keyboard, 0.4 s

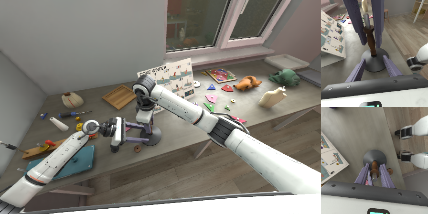R -54 478 284, -1 100 1, -22 1 -98, 39. L -86 542 277, 80 58 18, 22 0 -98, 67. Base. Camera 1352, 0 75 66, 100 0 0

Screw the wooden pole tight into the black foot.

R> q19 L> x1
